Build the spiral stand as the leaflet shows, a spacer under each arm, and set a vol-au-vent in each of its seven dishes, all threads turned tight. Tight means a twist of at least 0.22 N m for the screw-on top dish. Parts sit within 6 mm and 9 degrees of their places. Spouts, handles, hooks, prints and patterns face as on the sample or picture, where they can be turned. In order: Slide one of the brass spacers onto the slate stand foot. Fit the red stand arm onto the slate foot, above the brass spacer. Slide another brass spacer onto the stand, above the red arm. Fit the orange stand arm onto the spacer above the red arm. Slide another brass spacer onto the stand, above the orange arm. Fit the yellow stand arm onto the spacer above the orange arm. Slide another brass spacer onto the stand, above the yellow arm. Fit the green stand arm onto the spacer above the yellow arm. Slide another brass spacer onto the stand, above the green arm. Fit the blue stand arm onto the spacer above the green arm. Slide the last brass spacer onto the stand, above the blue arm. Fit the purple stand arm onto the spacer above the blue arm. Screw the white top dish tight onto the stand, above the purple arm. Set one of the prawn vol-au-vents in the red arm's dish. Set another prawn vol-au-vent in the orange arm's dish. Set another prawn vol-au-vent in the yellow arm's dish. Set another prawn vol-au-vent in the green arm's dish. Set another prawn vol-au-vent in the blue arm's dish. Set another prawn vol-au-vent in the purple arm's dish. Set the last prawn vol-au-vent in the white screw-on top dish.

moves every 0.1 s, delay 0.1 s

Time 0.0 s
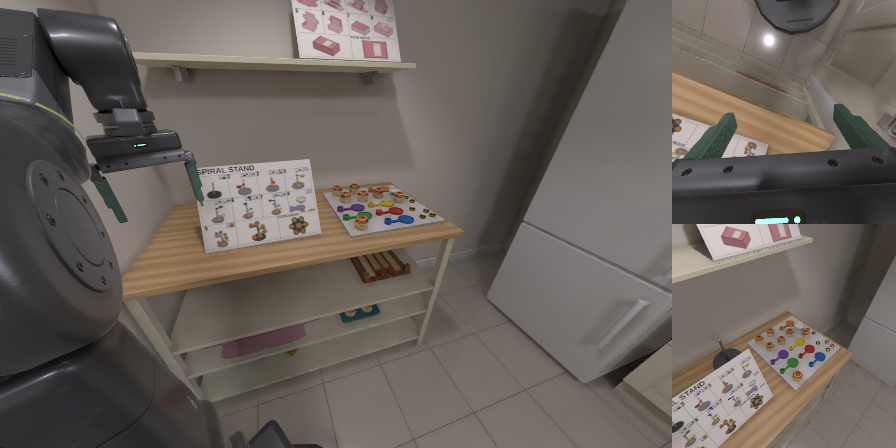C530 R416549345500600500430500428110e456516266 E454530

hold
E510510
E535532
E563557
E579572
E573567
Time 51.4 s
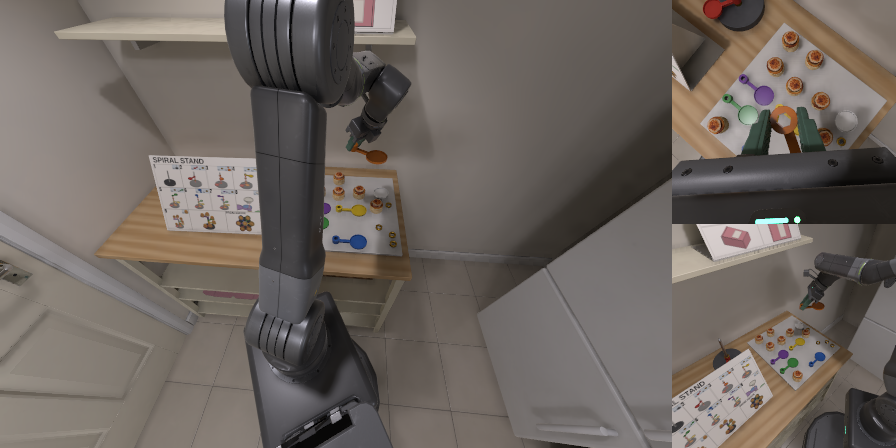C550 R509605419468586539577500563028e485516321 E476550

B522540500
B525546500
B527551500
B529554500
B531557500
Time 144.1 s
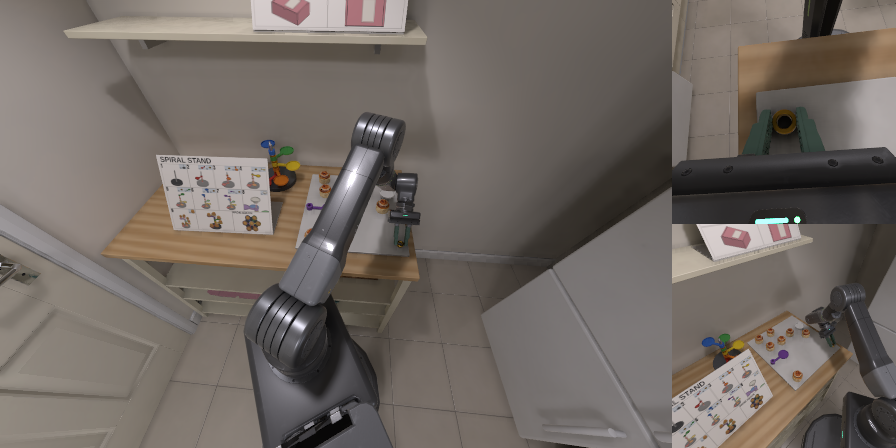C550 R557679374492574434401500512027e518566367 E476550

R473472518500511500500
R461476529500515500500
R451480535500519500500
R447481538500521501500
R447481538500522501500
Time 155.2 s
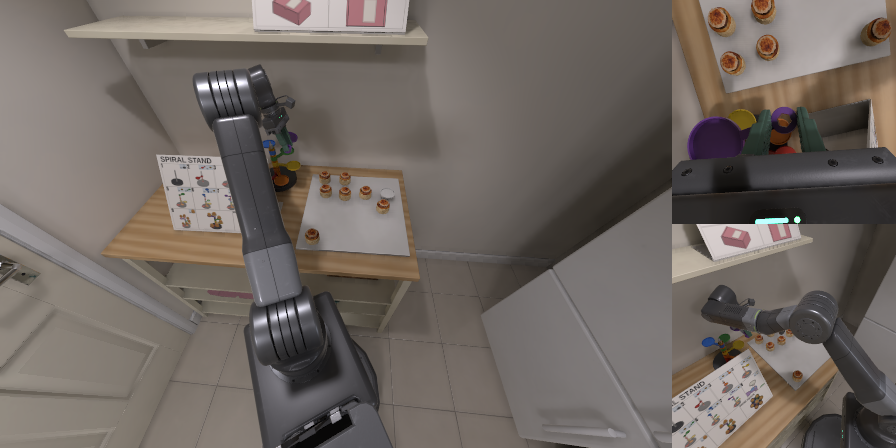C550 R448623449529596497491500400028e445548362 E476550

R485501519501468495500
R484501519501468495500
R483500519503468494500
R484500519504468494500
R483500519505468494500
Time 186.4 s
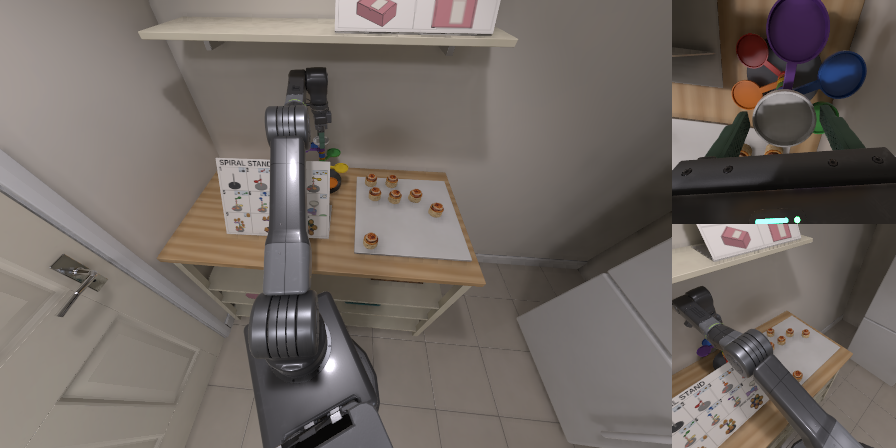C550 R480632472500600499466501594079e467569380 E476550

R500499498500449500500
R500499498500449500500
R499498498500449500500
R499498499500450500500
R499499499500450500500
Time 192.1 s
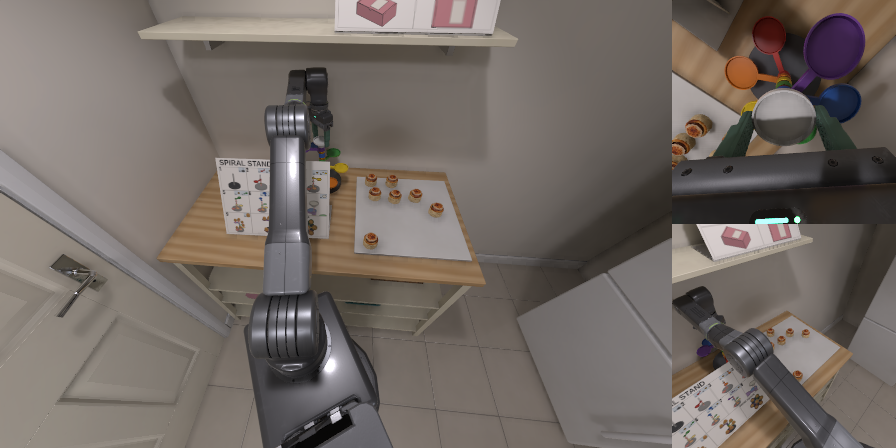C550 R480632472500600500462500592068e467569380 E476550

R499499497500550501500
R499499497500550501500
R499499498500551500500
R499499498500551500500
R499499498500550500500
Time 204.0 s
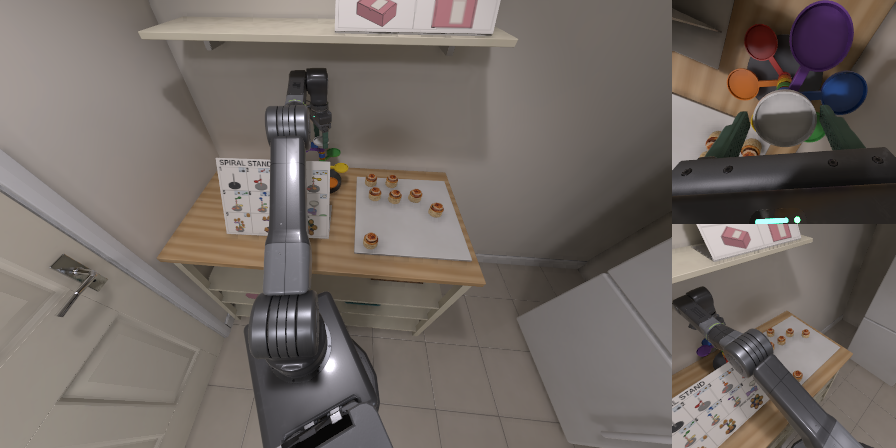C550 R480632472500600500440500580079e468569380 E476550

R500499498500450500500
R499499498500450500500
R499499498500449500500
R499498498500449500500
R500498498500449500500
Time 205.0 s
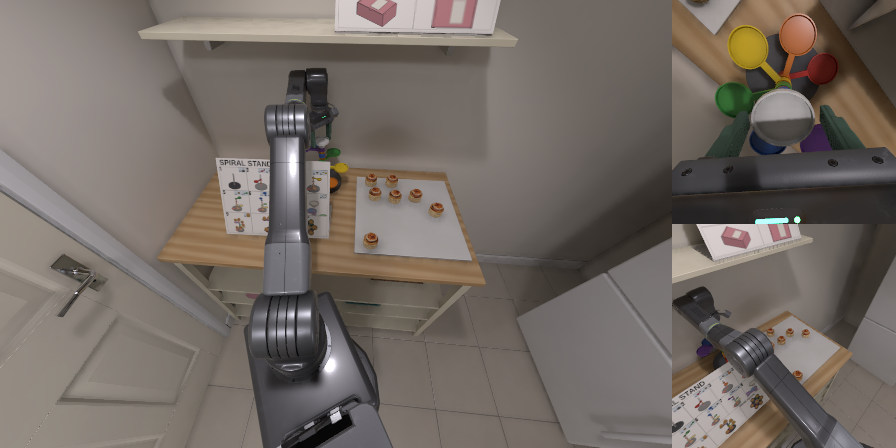C550 R480632472500600500447500415079e468569380 E476550

R499500499500449500500
R499498499500449500500
R499499498500449500500
R500499498501450500500
R500499498501451500500
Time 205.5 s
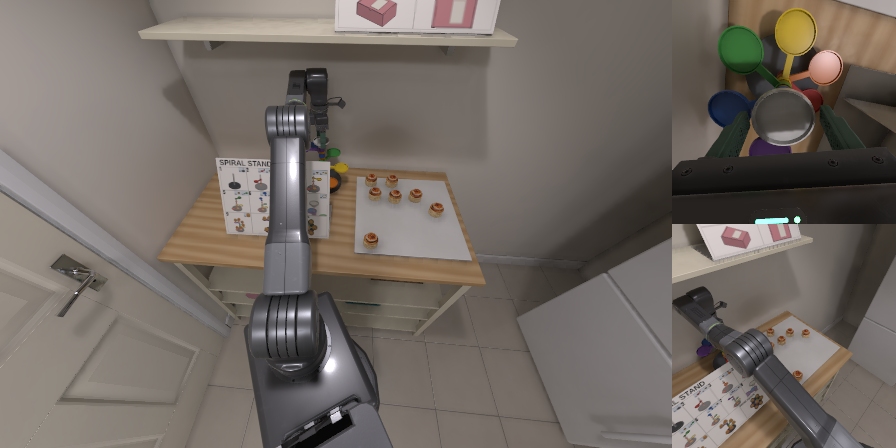C550 R480632472500600500540500409079e468569380 E476550

R500498498500453500500
R499499499500462500500
R499499499500473500500
R499498498501485500500
hold
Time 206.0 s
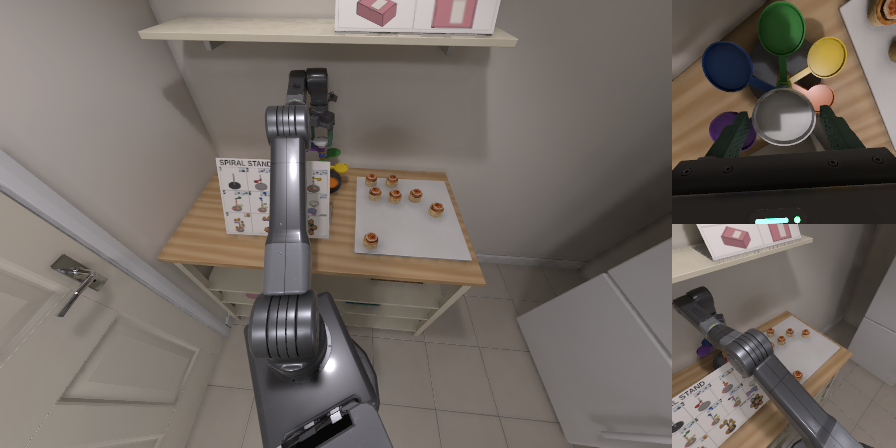C550 R480632472500600500586500449079e468569379 E476550

hold
R500500499500500500495
hold
hold
hold
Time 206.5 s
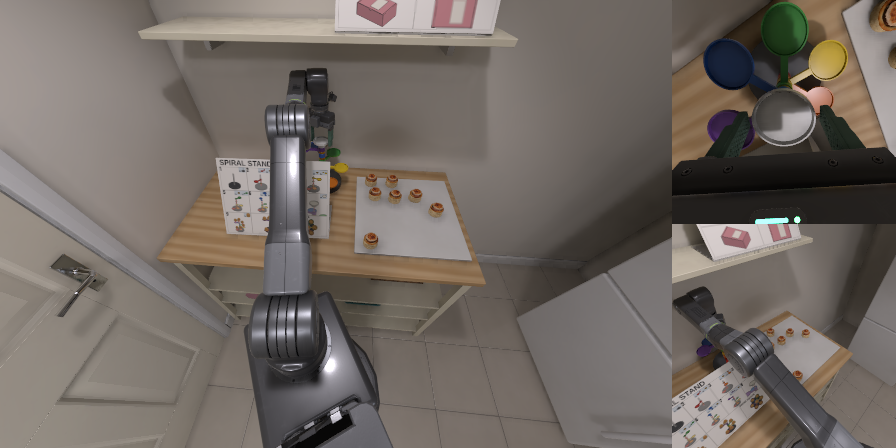C550 R480632472500600500586501450079e468569380 E476550

hold
R499499498500500500495
hold
R499499498500500500495
hold
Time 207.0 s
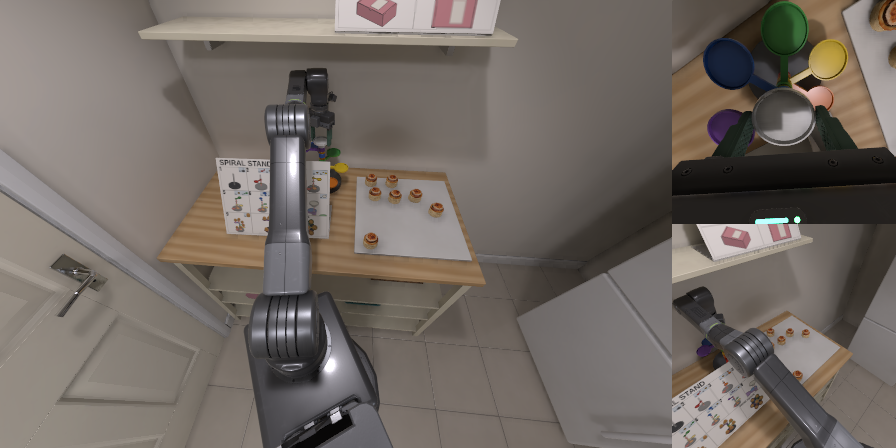C550 R480632472499600500586501450068e468568380 E476550

hold
R500498498500503499500
R500498498500515499495
R500499498500528500500
R500499498500540500500
R500499498500548500500
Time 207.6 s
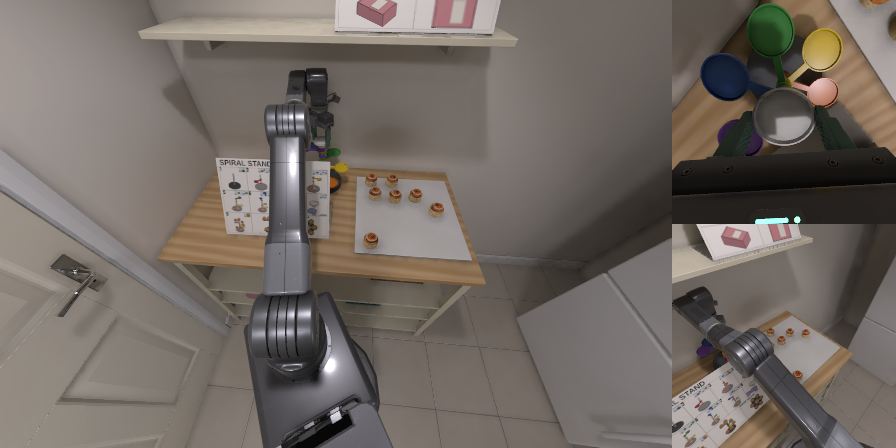C550 R480632472500600500560500420068e468568379 E476550

R500499498500551500500
R500499498500552500500
R500499498500552500500
R500499498500552500500
R500499498500552500500
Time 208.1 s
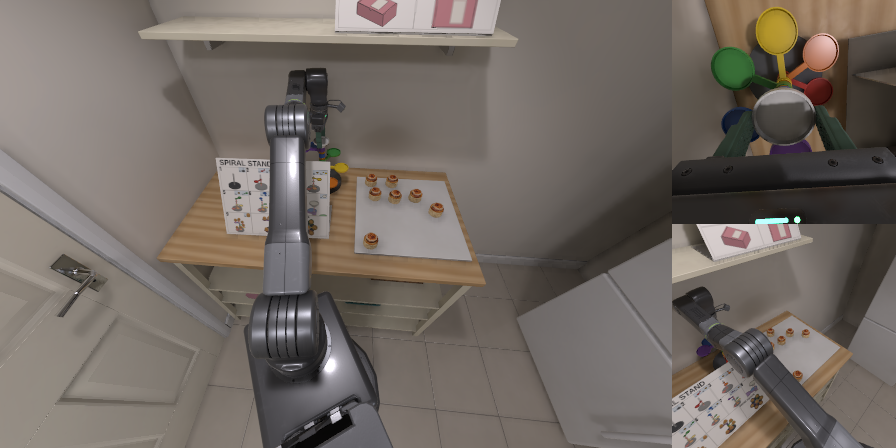C550 R480632472500600500467500406068e468569380 E476550

R500499497500552500500
R500499497500552500500
R500499497500552500500
R500499497500552500500
R500499497500552500500
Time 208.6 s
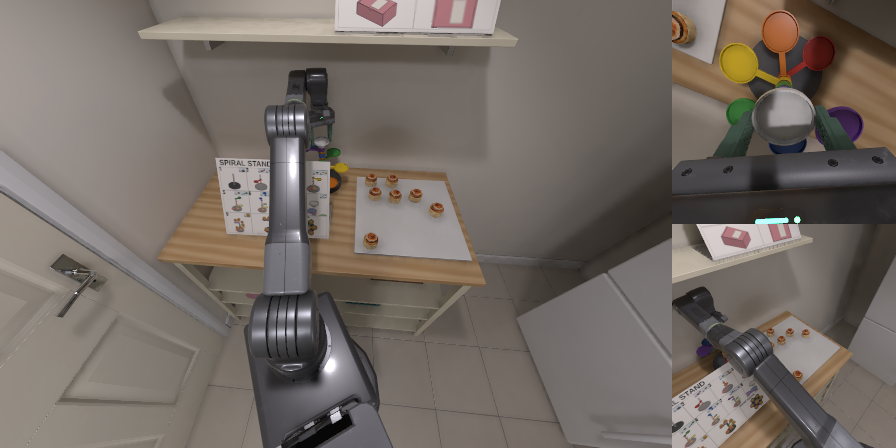C550 R480632472500600500403500477068e468569379 E476550

R500499497499552500500
R499499497499551500500
R499499497500549500500
R499499497500546500500
R499499497500539500500
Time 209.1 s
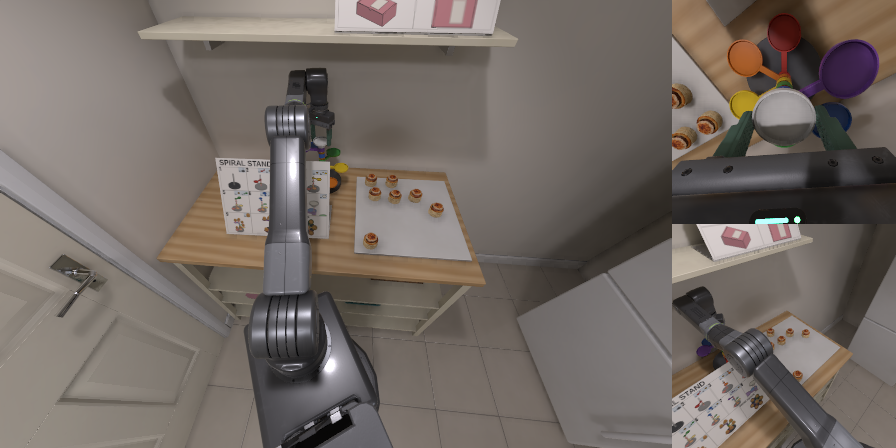C550 R480632472500600500424500565068e468569380 E476550

R499499498500533500500
R499499498500529500500
R500499498500527500500
R500499498500527500500
R500499498500527500500
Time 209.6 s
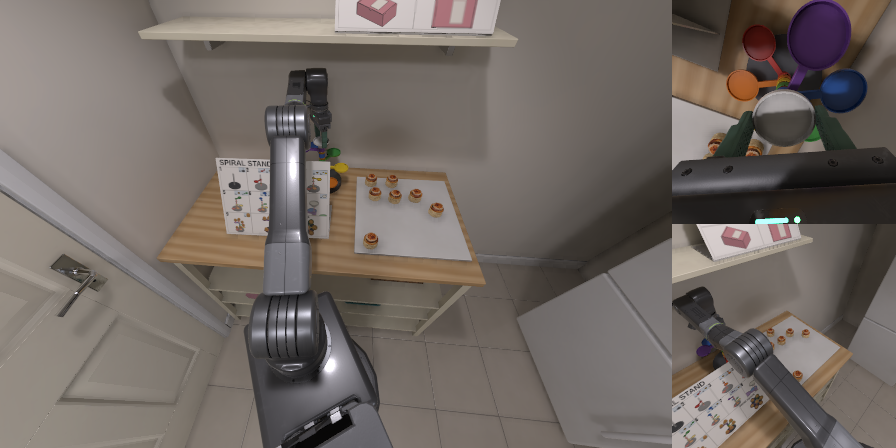C550 R480632472500600500470500595067e468569380 E476550

R500499498500527500500
R500499498500528500500
R500499498500528500500
R500499498500528500500
R500499498500528500500
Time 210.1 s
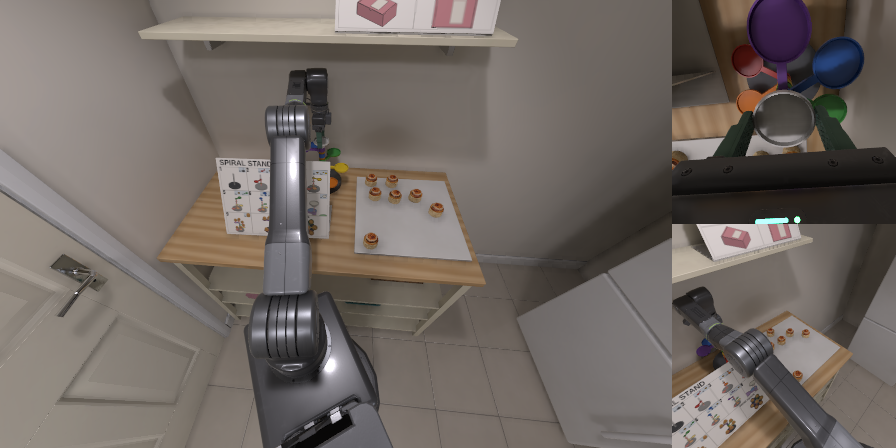C550 R480632472499600500519500598068e468569380 E476550

R501499497500527500500
R500498497500526500500
R499498498500522499500
R499499498500513499500
R499499498500506500500
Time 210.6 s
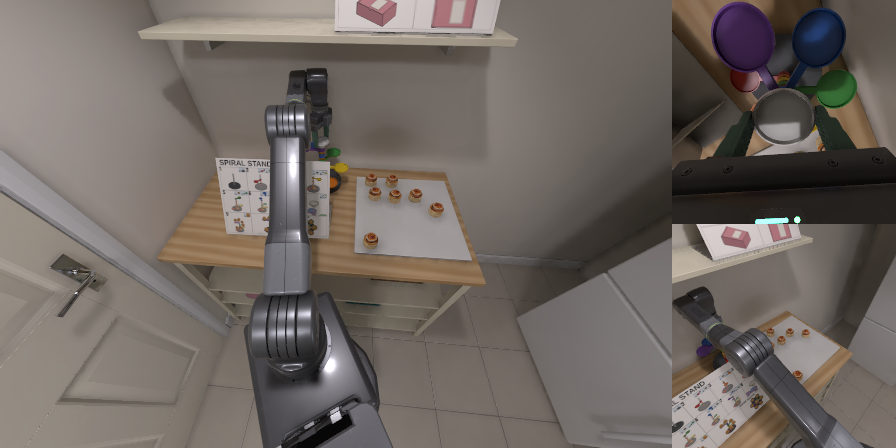C550 R480632472500600500555500584067e468569380 E476550

hold
R499499497500502500505
hold
hold
R499499497499512500500
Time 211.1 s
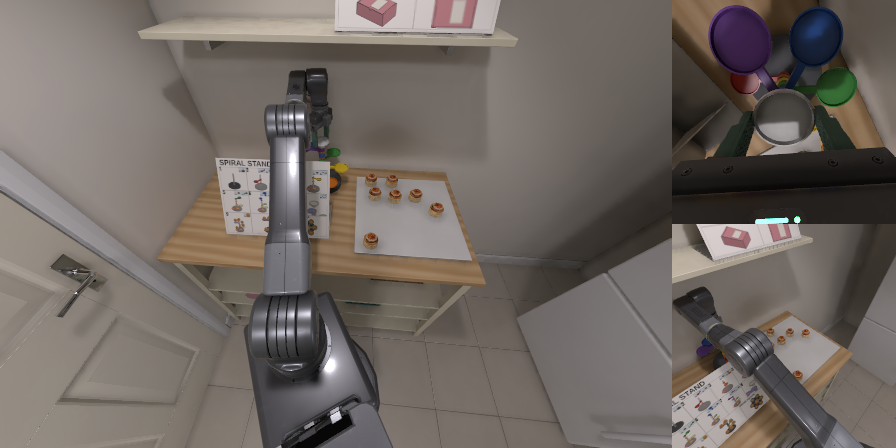C550 R480632472500600500556500583067e468568379 E476550

R499499498499522500500
R500499497500524500500
R499499497500522500500
R499499497500515500505
hold
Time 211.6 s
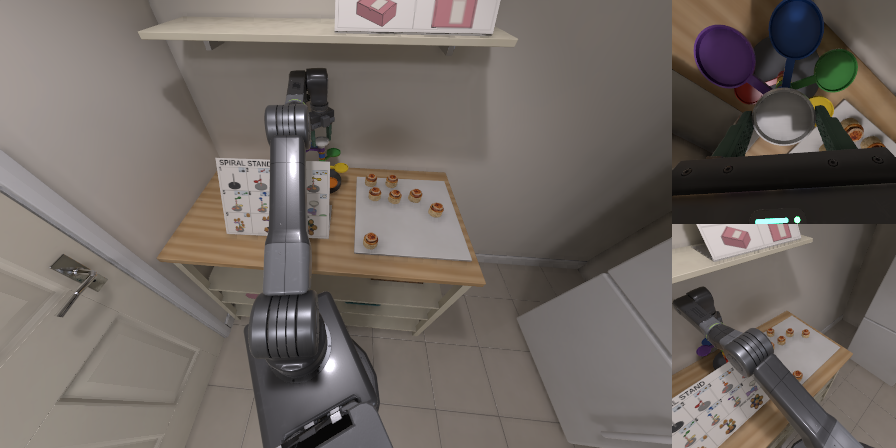C550 R480632472500600500580500560068e467569380 E476550

R499499498
hold
hold
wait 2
R499499498500501500512
hold
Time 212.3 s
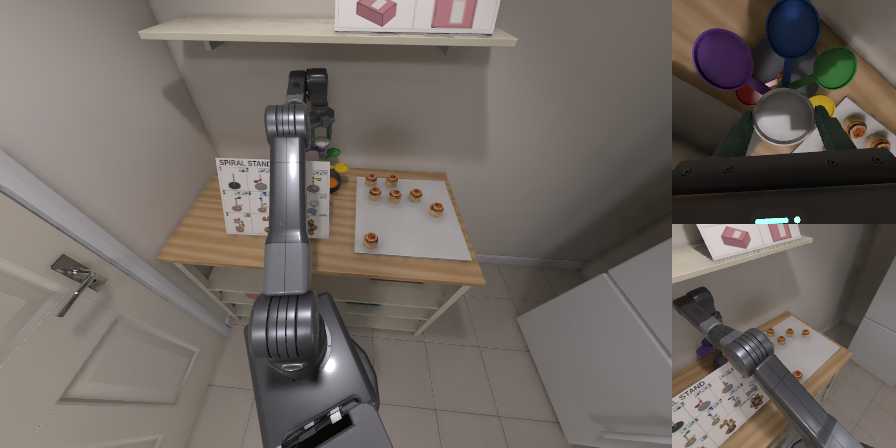C550 R480632472500600500581500559080e467569380 E476550

hold
hold
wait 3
R506496490
R514494480501501501500
R526493474503503502500
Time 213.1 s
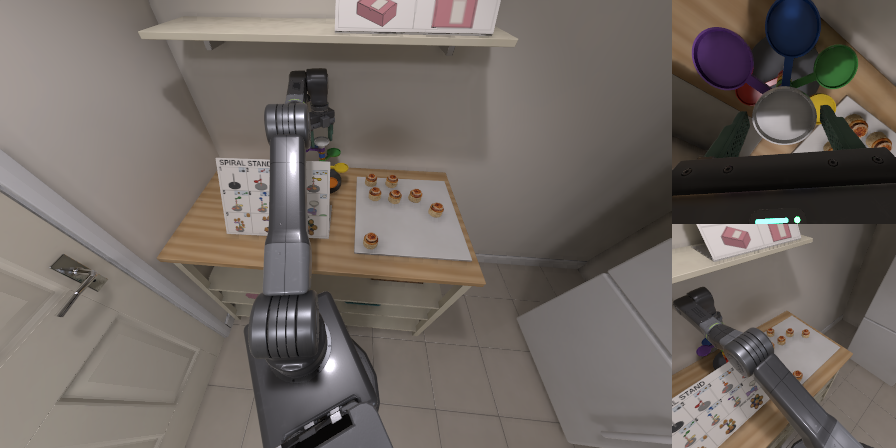C550 R482632469500600500582500558080e470562376 E476550

R535498474504504503495
R542506483505505503500
R544514494506507504500
R544518500507508504500
R544519503509508504500
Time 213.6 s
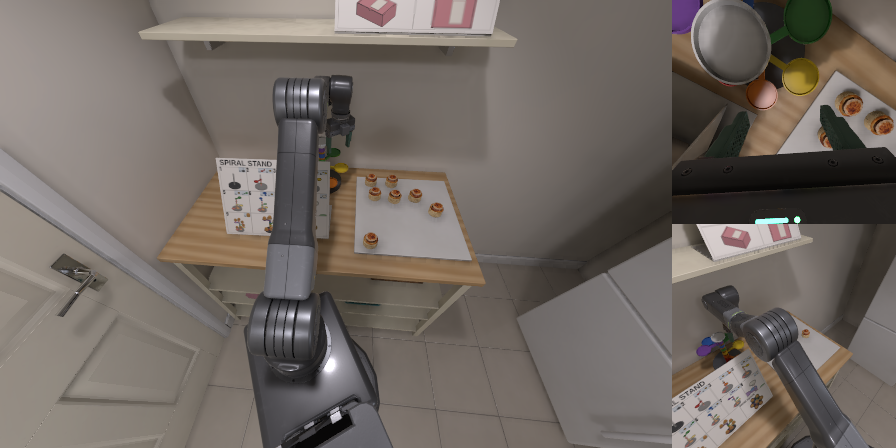C550 R503635461494599510587501549075e482553369 E476550

R544519503509508504495
R544519503509508504500
R544519503509508503500
R544518503509508503500
R544519503509508503500
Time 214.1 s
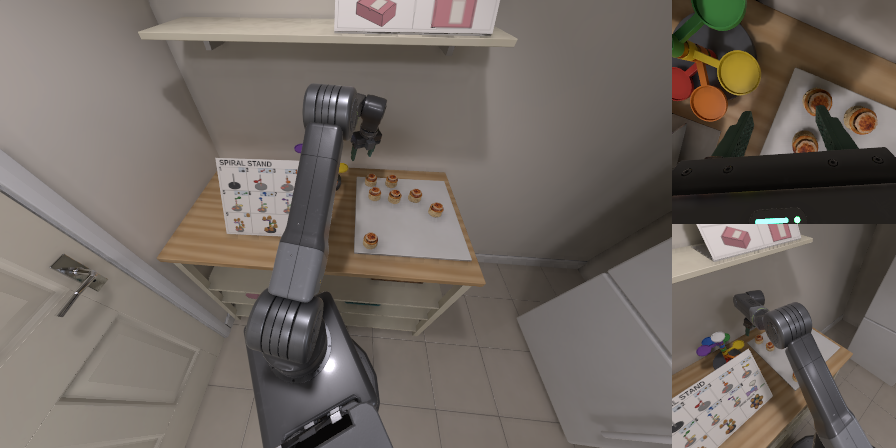C550 R528646464489596527594500535070e497557369 E476550

R545519504509508502500
R545520503509508502500
R544521502509508502500
R541524501508507501500
R536526501506506501500
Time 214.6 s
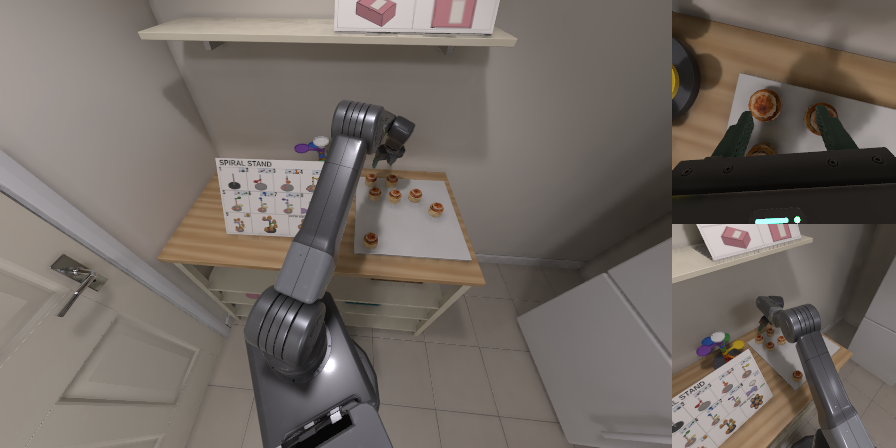C550 R552658466490589544598500521070e511567370 E476550

R526523500504504501500
R517517498503502500500
R507508498
hold
hold
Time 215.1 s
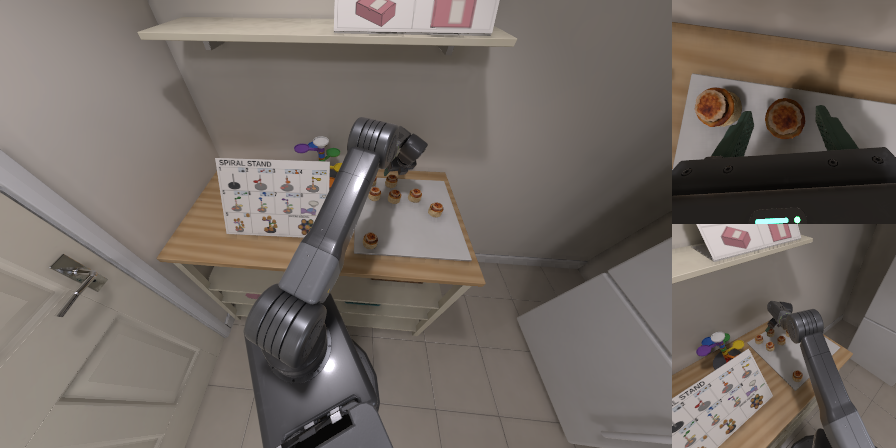C550 R563668466492587549599500516070e517574371 E476550

R500507499
R500516499
R500520499
R499518498
R499515498
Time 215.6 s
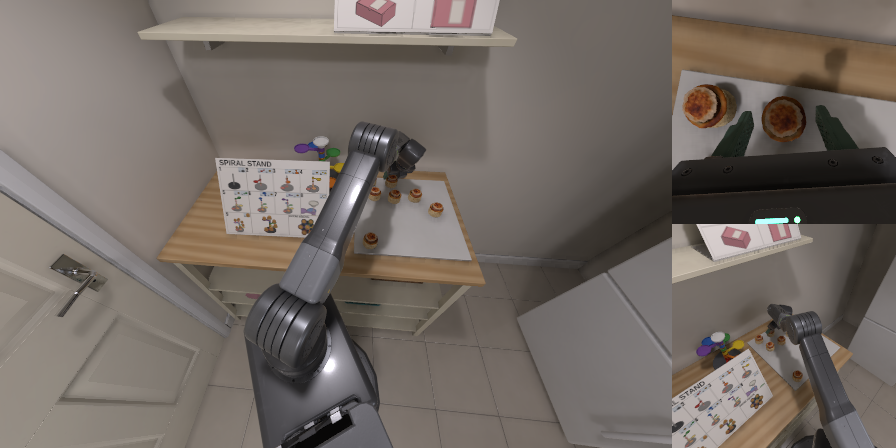C550 R563677466492587549599500516070e518579373 E476550

R499510499
R499506499
R499503499
hold
hold
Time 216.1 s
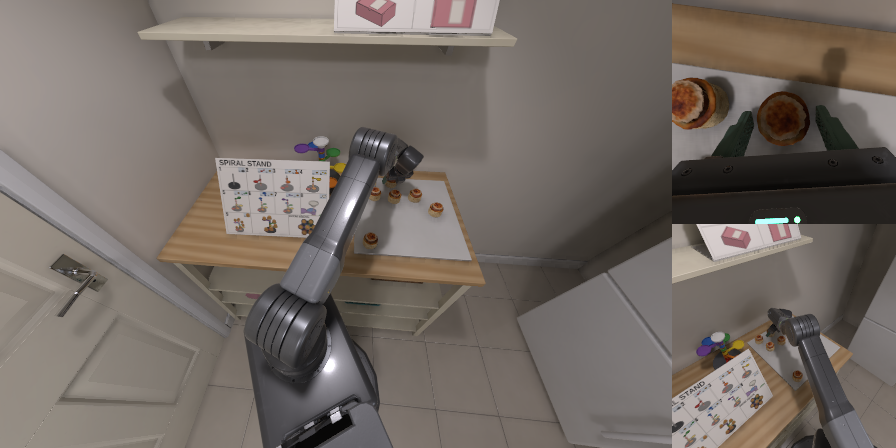C550 R563680466492587549599500516070e518581374 E476550

R500498498500500500497
hold
R500499499
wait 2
R499498499500500500497
hold
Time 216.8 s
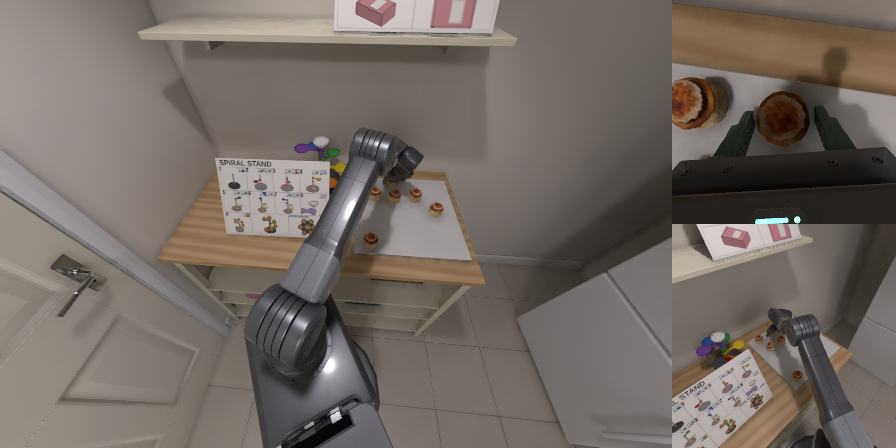C550 R563680466492587549599500516064e518581374 E476550

R500498499501500500497
hold
R500499498500500500497
hold
R499499499500500500497
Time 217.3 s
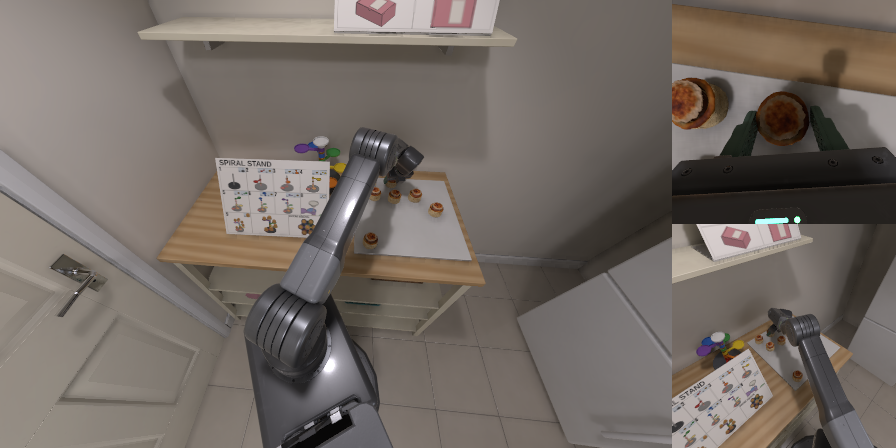C550 R563680466492587549599500516058e518581374 E476550

hold
R499499499500500500497
hold
hold
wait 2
R499486498500499500500
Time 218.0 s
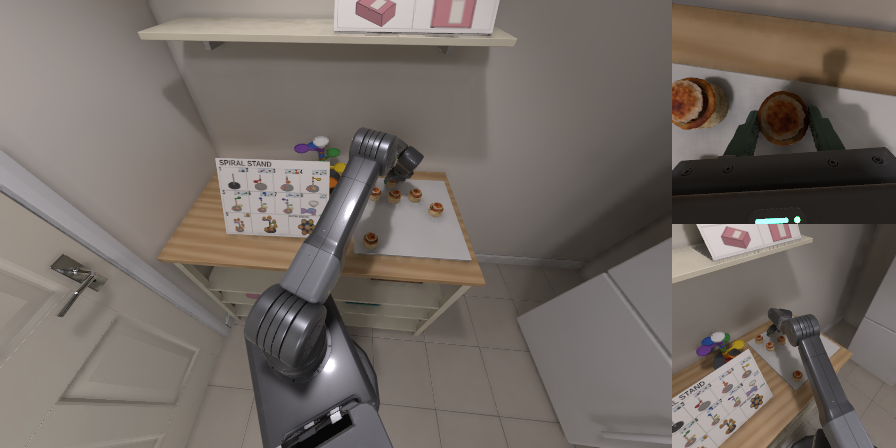C550 R563680466492587549599500516053e518581374 E476550

R497474497500496500500
R489470495501486500500
R481474492500476500500
R477479490500470500500
R473482489500468500500
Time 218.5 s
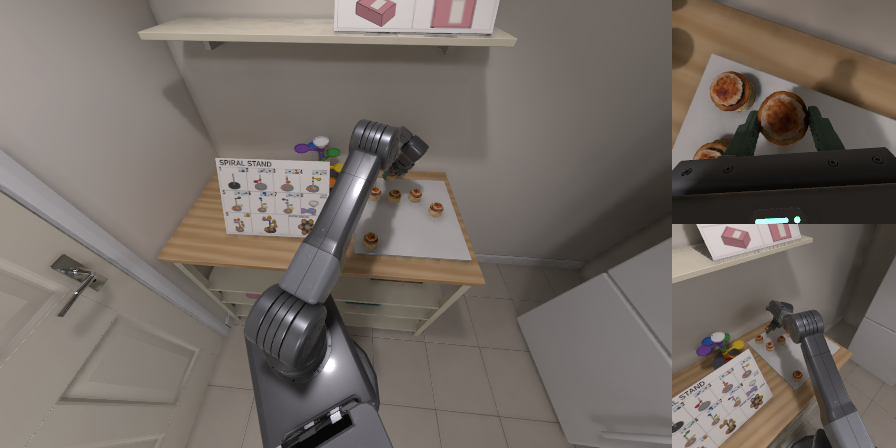C550 R556667464477587544589500546053e518574371 E476550

R464484487500468500500
R454484486500470501500
R445486484500477501500
R439488484500484500500
R437489483500487500500
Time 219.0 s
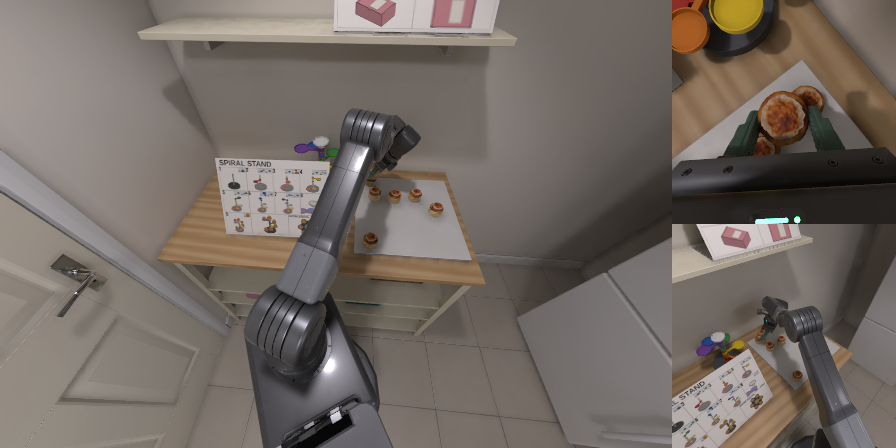C550 R530660456459586529557500582053e509564370 E476550

R438490484500488500500
R438493486500490500500
R438497489500493500500
R437501494500496501500
R437504497500498501500
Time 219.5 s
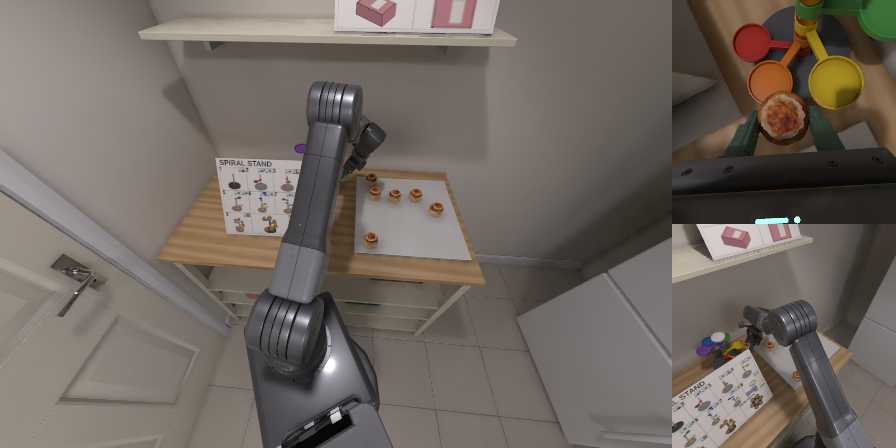C550 R495658451454586522543500590053e492552368 E476550

R439506498
R443507500500499500500
R456510503
R470514505500499500500
R482516508500496500500
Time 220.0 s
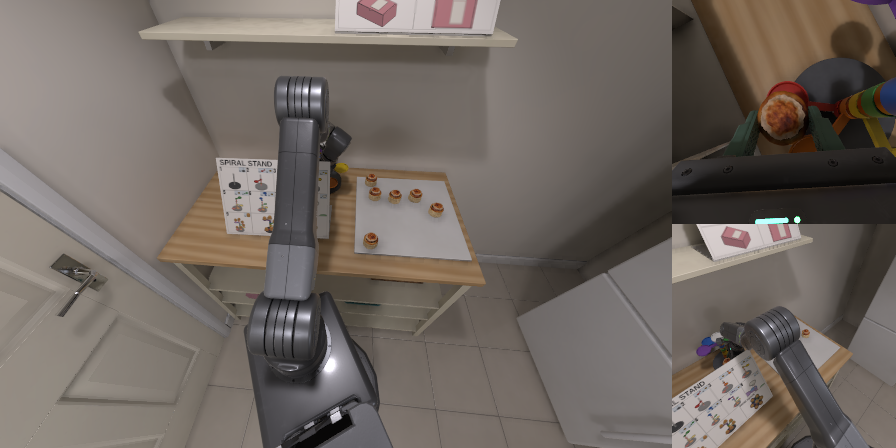C550 R469664452454586521541500591053e478553370 E476550

R489516509500494500500
R494510505500496500500
hold
hold
hold
